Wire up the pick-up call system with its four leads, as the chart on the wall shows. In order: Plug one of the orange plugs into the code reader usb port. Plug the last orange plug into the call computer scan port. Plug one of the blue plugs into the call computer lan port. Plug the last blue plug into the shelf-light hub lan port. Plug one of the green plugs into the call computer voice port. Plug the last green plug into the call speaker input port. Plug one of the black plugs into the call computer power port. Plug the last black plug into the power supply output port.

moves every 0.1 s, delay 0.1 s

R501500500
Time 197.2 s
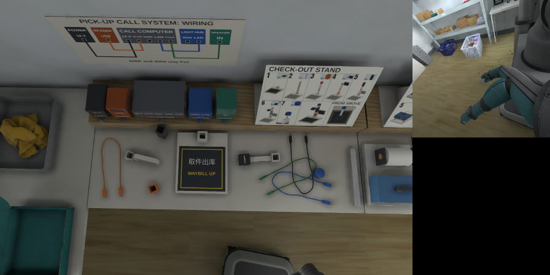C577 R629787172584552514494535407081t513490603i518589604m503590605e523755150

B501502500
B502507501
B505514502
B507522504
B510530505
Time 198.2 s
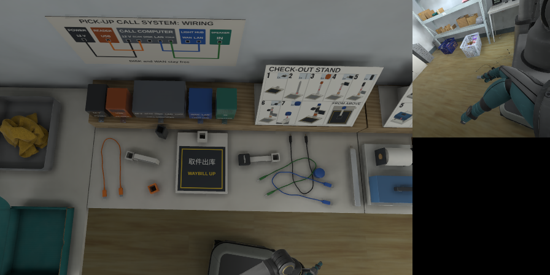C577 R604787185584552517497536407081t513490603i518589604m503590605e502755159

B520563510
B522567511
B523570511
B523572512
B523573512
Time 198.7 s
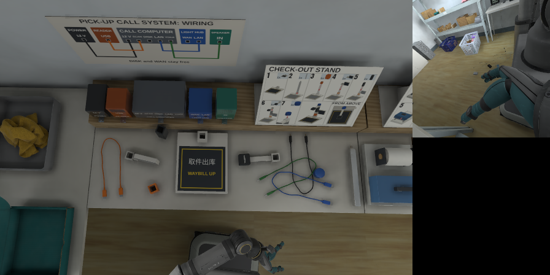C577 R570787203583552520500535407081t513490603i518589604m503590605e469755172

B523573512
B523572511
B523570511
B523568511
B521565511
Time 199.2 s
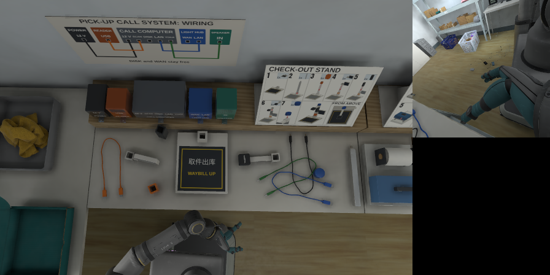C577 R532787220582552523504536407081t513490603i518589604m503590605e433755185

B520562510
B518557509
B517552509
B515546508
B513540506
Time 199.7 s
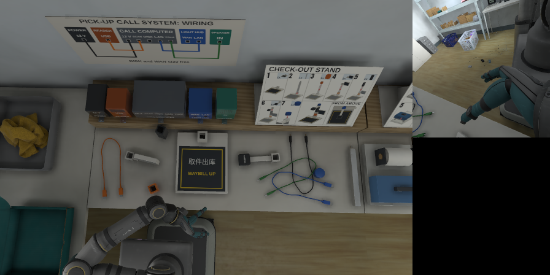C577 R501787233581552526507536407081t513490603i518589604m503590605e402755195

B511533505
B508525504
B506518503
B503511502
hold
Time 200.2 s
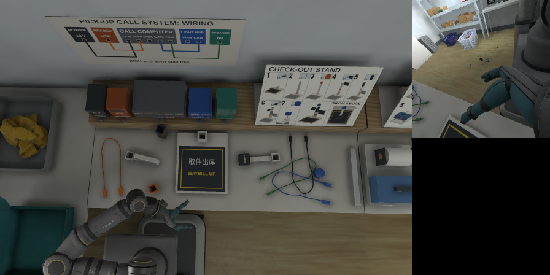C577 R486787238581552527509536407081t513490603i518589604m503590605e386755200

hold
hold
hold
hold
hold
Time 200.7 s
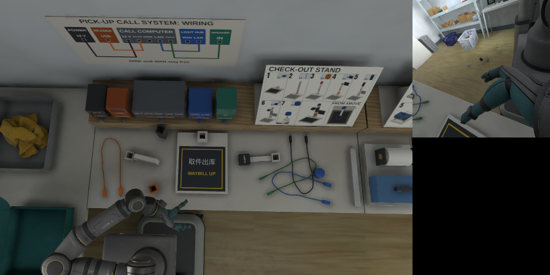C577 R486787238581552527509536407081t513490603i518589604m503590605e384755200

hold
Rm500497500
Ri498500500m500480498
Ri496500500m501457483
Ri496500500m502454463
Ri497500500m501471463
Rm501490478
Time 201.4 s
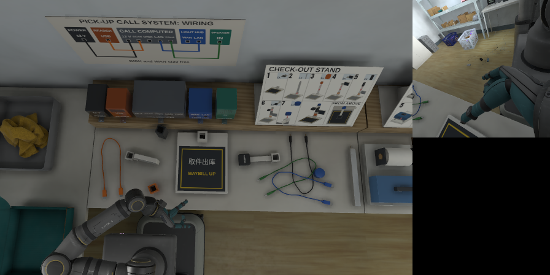C577 R486787238581552527509536407063t513490603i514589604m504541579e384755200

hold
Rm500499496
hold
R501500500499500500500m500500497
R502500498497500500500
R504500496493500499500
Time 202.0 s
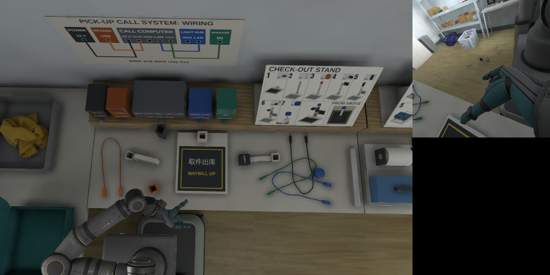C577 R486787238581552527509535407061t513489603i513589604m505537563e384755200

R506499493489499499500e502497505
R508499490483499499500e503494508
R510498487478498499500e504492509
R512497485473497499500e505493512
R513496485468497499500e505491514
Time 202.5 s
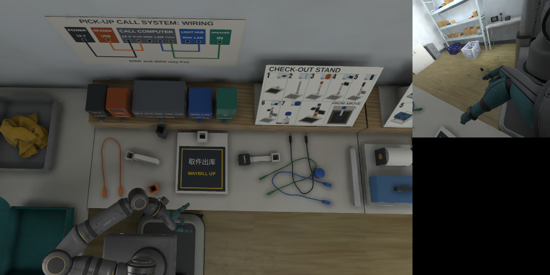C577 R488787234581555518511516402061t513489603i513589604m505537562e385754202

R514494485464496499500e506491515
R514492487459495500500e508489517
R515490490455493501500e510488518
R515490495451492503500e511486519
R516490501447490504500e513486520
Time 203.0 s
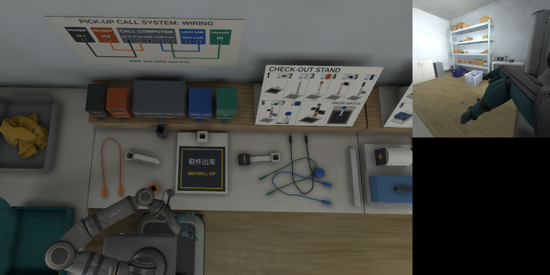C577 R494784228581558492517463409061t513489603i513589604m505537562e388750209

R516491508444488506500e515485520
R516493517442486507500e517484521
R515498527440484508500e519483521
R513503538439481508500e520483521
R510511548438478509500e522482520
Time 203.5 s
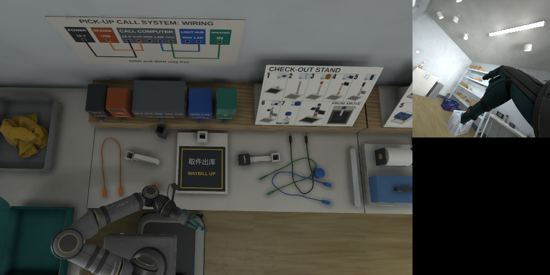C577 R500781232581546463535412467061t513489603i513589604m505537562e394744217

R505519556438475511500e525479519
R503532563437473517500e533472519
R508542559439475528500e548460518
R518544545446483539500e563449512
R529535529455489545500e575443501
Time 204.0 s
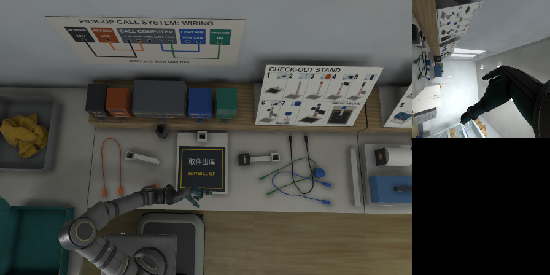C577 R502791254586530458551434556061t513489603i513589604m505537562e406734226

R537520519464491545500e580443487
R542502516472486542500e580446471
R545486515480480537500e575452456
R534479522493472535500e565460444
R502488534512468538500e548470443
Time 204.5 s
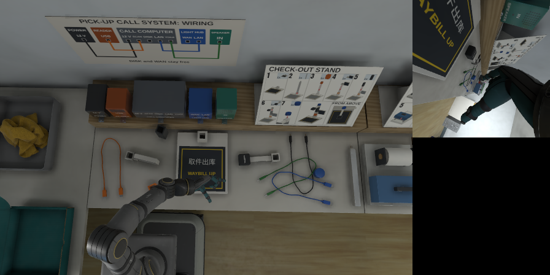C577 R517797262569554453556501583061t513489603i513589604m505537562e436713221

R457502547529471546500e530480451
R415511551536477556500e517488462
R386509546535483564500
R372498534528486569500
R368484518520487571500
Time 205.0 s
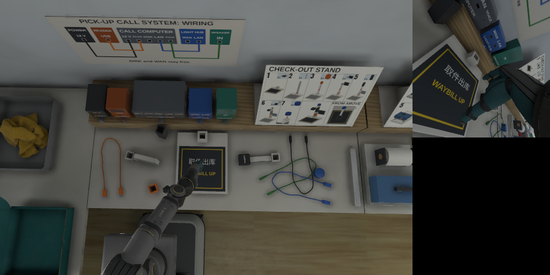C577 R497799279532595497525495597061t513489603i513589604m505537562e450704203

R370471501511486571500
R378460485503485569500
R388452472496483565500
R399447462491478559500
R410448453488469547500e496499491
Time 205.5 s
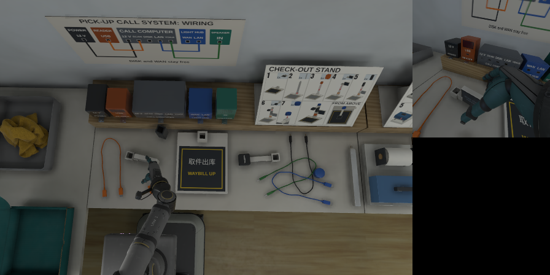C577 R440785280436576509509497600061t513489603i513589604m505537562e451703193

R418455447489456530500
R430468446496443511500
R444482449505434497500
R460493456512432491500
R474499463514435490500
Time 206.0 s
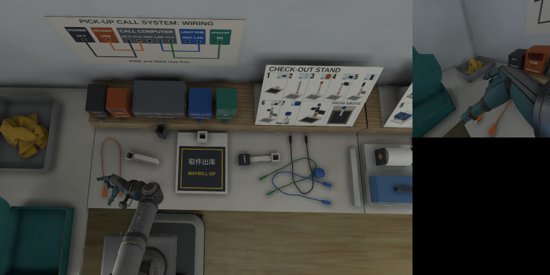C577 R409770257432557454444500583061t513489603i513589604m505537562e449703192

R484500470514441492500e495505530
R492500477512448494500e497505526
R498498483510455496500e500505522
R501497488508461497500
R502497492507468498500
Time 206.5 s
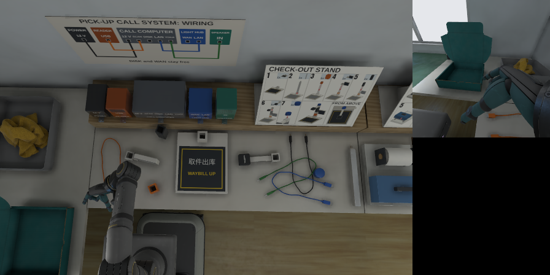C577 R406770246485573433402499520061t513489603i513589604m505537562e447704203

R503497495505475499500
R503497497504482500500
R502498499502489500500
R501498500501494500500
R501499500
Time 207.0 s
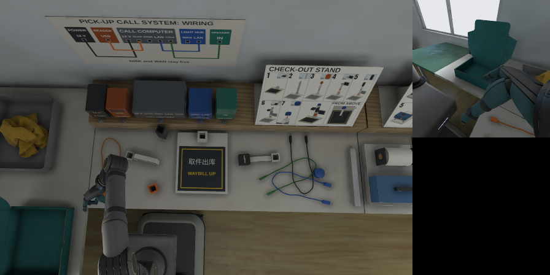C577 R407769244506577437400500490061t513489603i513589604m505537562e446706208

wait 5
R501499501
hold
hold
hold
R501516510t500505501i500496501
R501533519t500510501i500490501
R501549529t500512501i500488501e505519543
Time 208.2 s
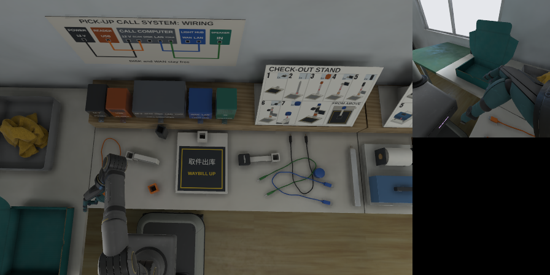C577 R408770244507577437401500489059t513491604i513588604m505537562e446706209

R501555534t500513500i500487500
R501557536t500512500i500487500
R501557538t500512500i500488500
R501557540t500505500i500496500
R501556541t501517498i501484498m500500498
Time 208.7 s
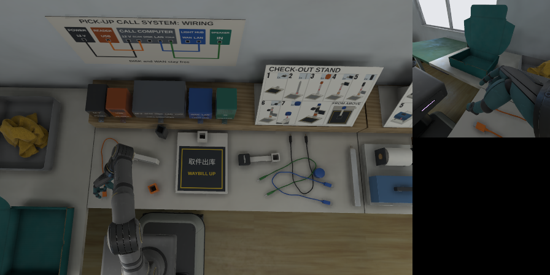C577 R408791257507577436401500489030t513510605i513567605m505537562e448716228

R501554541t500502500i500496500m500499500
R502551537t500502500m500500501e490548535
R501546526e487540525
R501539514e486529516
R501526504
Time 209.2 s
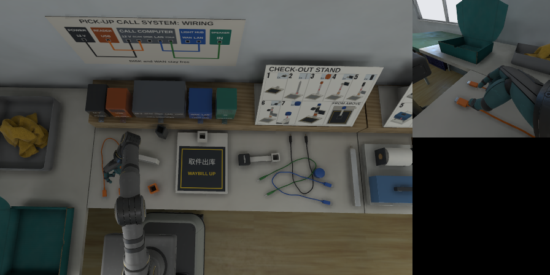C577 R408812273507577436401500489020t513517604i513561605m505537562e445735244

hold
R501504500
hold
hold
hold
hold
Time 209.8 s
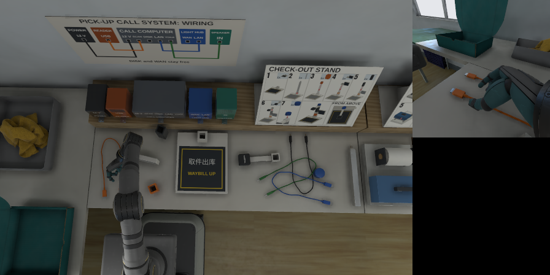C577 R408819274507577437401500489020t513517604i513561605m505537563e443739246

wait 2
R501506489502499500500
R501513479503498500500
R502518472504498500500
R502519473504498501500
R502517478
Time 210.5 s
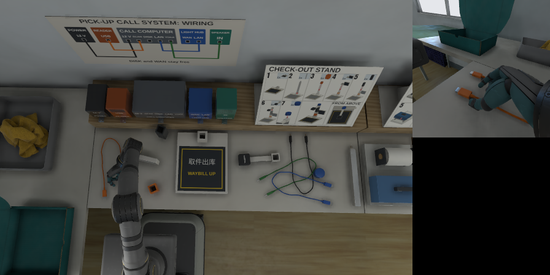C577 R408823268508579439401500487020t513517604i513561605m505537563e442737245

R502515484
R501510491
hold
Rt497500500
R502509496t497505500i499496500m500500499
Rt498511498i500491498m500500497
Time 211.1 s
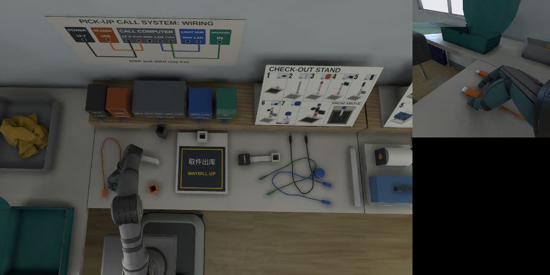C577 R408826264507580441401499487019t516517604i514560605m505537563e442735244

Rt498515497i501487497
R502506497t498516496i501485497m500500497
R503501498t498512497i501488498m500500497
R503498499t497510497i500490498
Rt498511497i500489497m500500497
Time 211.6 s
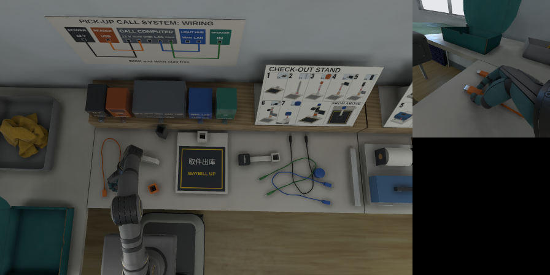C577 R408826263507580441401499486005t516527603i515552604m505537558e442735244

R502499499t500512497i501487496
Rm500500498
Rt501513496i502486496m500500498
Rt500508498i501491498m500500498
R500498501i501492498m500500498
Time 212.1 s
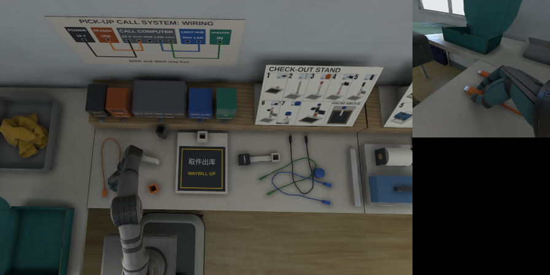C577 R409826263508580441401500486005t515527603i513551604m505537555e443734243

R500489503500501500500t501510497i502490497m500501498
R498480506500504500500t501508497i502492497
R497476511500511500500t501505499i501496499
R497479514500517500500t500505499
R496483517499522500500t500505499
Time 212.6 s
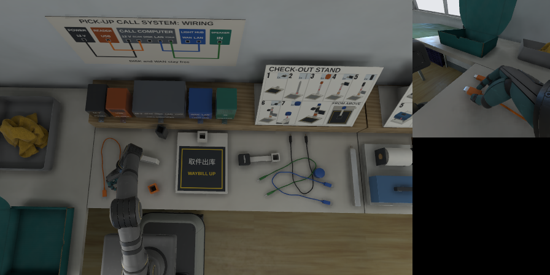C577 R408820265504580441400500493006t515526604i514552605m505538552e443731242

R496487518499524500500t500506498i500493498
R495488520500525500500
R495489519500525500500
R495488519500525500500
R495488519500525500500e508488489
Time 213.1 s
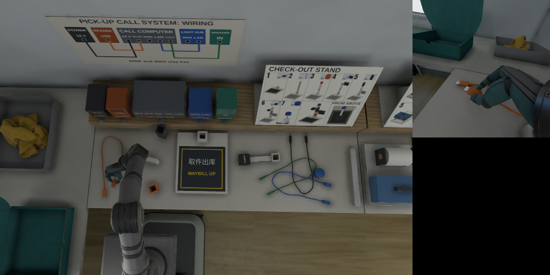C577 R405815272485580442403500526006t515526604i513552605m505538552e445727238

R495488519500525500500
R495488519500525500500
R495489518500525500500
R496489519500525500500
R496489518500525500500
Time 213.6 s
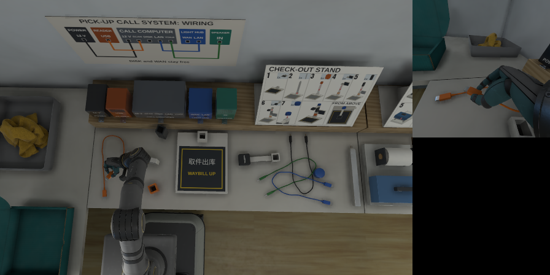C577 R402810280466580451418501557006t515526604i513552605m505538552e448722234

R496489519500525500500
R496489519501525500500
R496489519501525501500
R497489519500525500500
R498489519500525500500
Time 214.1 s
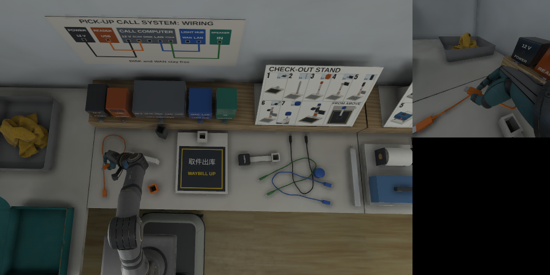C577 R400806288451580466443500582006t515526604i513552605m505538552e447717229

R499490519500525500500
R500490519500525500500
R501492518500525500500
R501492517501525499500
R501493516501525499500
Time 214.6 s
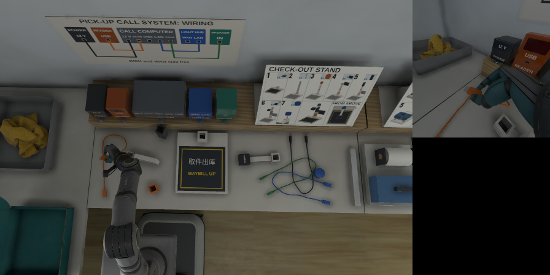C577 R399802297442580484475500597006t515526604i513552605m505538552e446713223

R502493515501525499500
R502494514500525499500
R503495514500525498500
R504496513499525498500
R504496513499525498500t500507499i501492498
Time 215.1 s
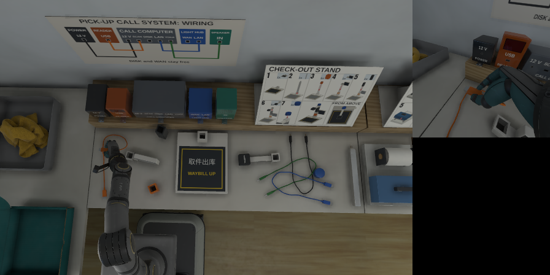C577 R400800304442581506510500600006t515526604i513552605m505538552e443711219

R504495513500525498500t501509498i502491497
R504495514500525498500t501510497i502489496
R505495514500525498500t501512496i502488495
R506494515500525499500t501514495i502486495
R506494515500525499500t501516495i502485495
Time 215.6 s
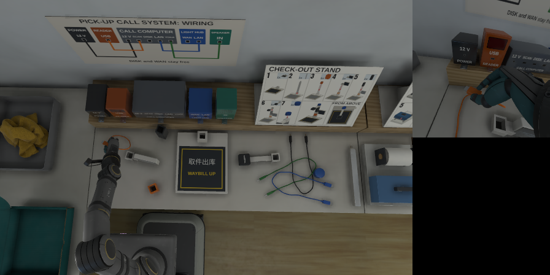C577 R401799309449583523543501590005t515527604i513551604m505538552e429711215

R506494516501525499500
R505494516501525498500t501515495i503485494
R505494516501526498500i503484494
R505494515500526498500
R506495514500525499500
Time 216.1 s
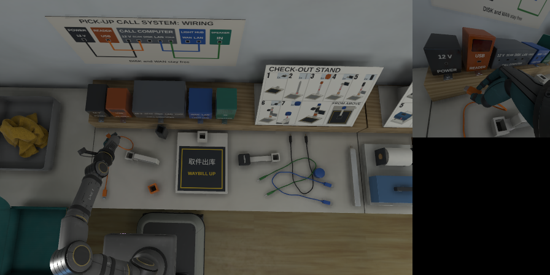C577 R404797316461584539571500570005t516527604i514551605m505538552e410719210

R506496514500525499500
R507496514499525499500
R508496514499525499500t500509497i501489496
R508496514499525499500t500511496i502487495
R509496513499525499500t500513496i502486495
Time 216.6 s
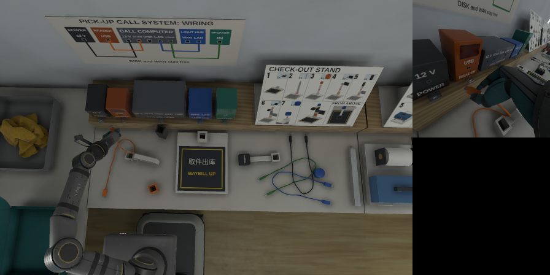C577 R407795321478585549591500541005t516527604i513551605m505538552e398732211

R510496511499525499500t501515495i503485494
R511496506499525499500
R511495501499523500500t500515495
R509496499499517500500
Rt500510497i500490496
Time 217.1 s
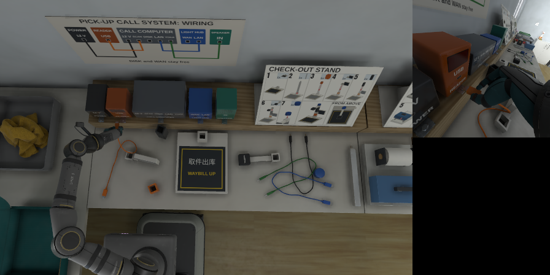C577 R411794324496585552600500508005t516527604i515551605m505538552e396742218

Rt500505499i499494498
hold
hold
Rt500507498
R501500501
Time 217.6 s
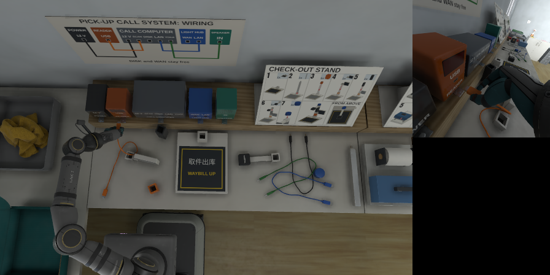C577 R412794324499586552600500503006t515526604i513551605m505538552e396743220

R503500507500502500500
R505500513500504500500
R506500513500504500500
hold
R502500503
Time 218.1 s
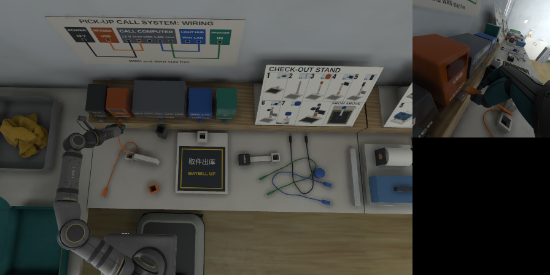C577 R413794328501586552600499499006t515526604i513551605m505538552e398746224

hold
hold
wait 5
R501499505503498495500
R500498510505496490500
R500499511505496490500t500505498i501494498m500500501
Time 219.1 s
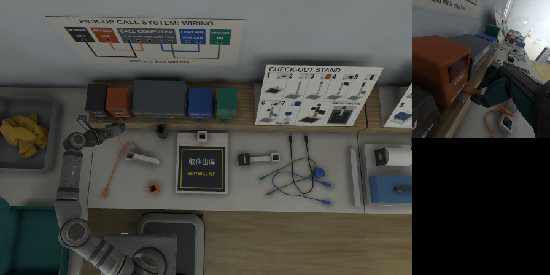C577 R413794329502585553600497500006t515526604i513551605m505538552e398746225

R500499510t500505499
R501500507
R501500506501500499500i501495499m500500501
R500500505
R500500505
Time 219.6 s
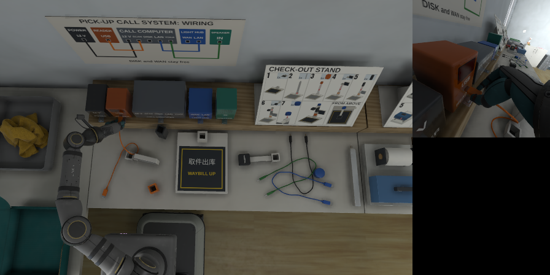C577 R413794332507583556599490502006t515526604i513552605m505538553e397750226

Rt501507498i501493498
R501500503t501508498i501491497
Rt501506498i501493498m500500499
Rt501508498i501492497
Rt502510497i502490497
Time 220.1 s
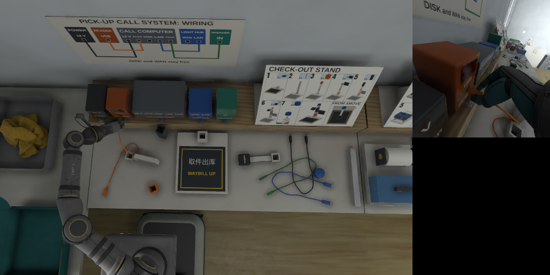C577 R413794333508582556599489502006t514526604i513551605m505538553e398751227

Rt502511496i502489496
R500500502499499500500t503521492i504480491m500500501
R500500503498499500500t505533483i507469482
R499500505498498499500t505536480i508466478
R497500508t505536479i508465477
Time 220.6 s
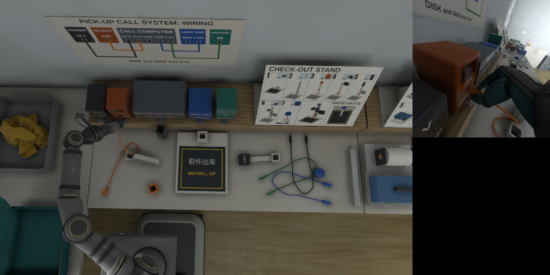C577 R413794333507583555599489503004t515528604i513551604m505538553e398751228

R497501510499499500500
R496502512m500500499
R496503512
R496504513
R496504513
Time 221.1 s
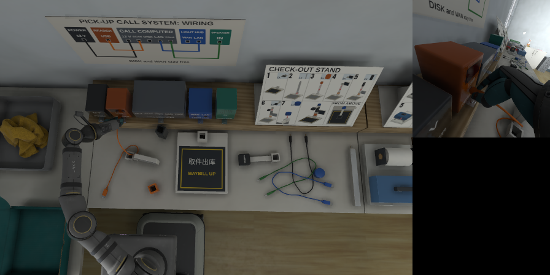C577 R412793335508584554599489503003t515530603i513552605m505538553e400753231

R497504513t503533480
R497503511
R499502509
R500502506
R502501503
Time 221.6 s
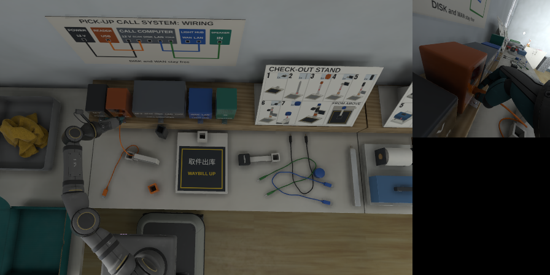C577 R412794337508584554599489503001t509533601i512556605m505538552e403755233

R503501501
R504500499
R504500499
R504500499
hold
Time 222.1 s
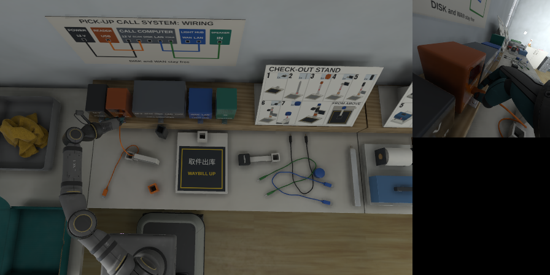C577 R412794336507584554599489504002t511532602i513555605m505538552e401753231

hold
hold
R502500500
R502500499
hold
hold
Rt505532480i508462477
hold
R503499499
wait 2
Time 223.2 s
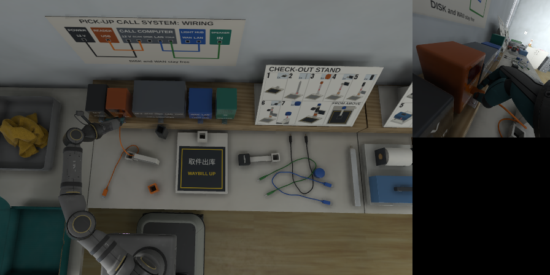C577 R412794336507584555599489504002t512532602i513554605m505538552e400752230

hold
Rt502518492i504479492
R502499500t501500500i500499500
Rt500499500i499501500
R501498501t500499500i497502500
R499491493t500499499i499502499
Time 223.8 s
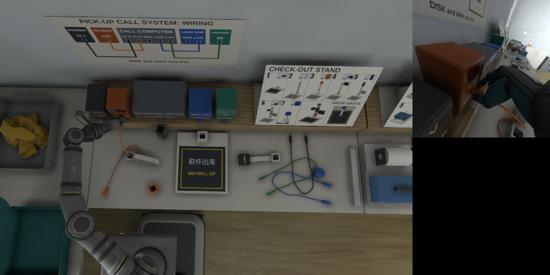C577 R413793335507584554599489504005t512529603i515556606m505538552e400752230

R497484486500499500500t500499499i499502499
R496483480501492500500t501490501i499507500m500499504
R496488477502485501500i499505501m500500505
R497495477502480501500m500500506
R497499476502478501500t500496501m500500505
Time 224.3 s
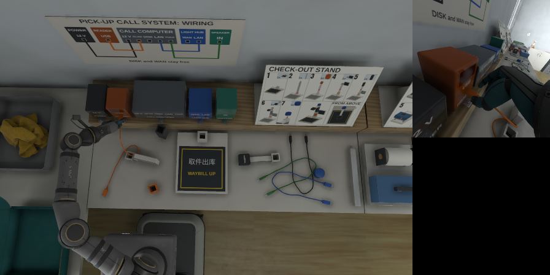C577 R411789331503583556599489511015t513522603i513562605m505537556e397746222

R497501477502477501500i500499500m500500504
R497501477502476501500m500500503
R497500477502476501500t500499500
R497500477501476502500
R497500478501477502500
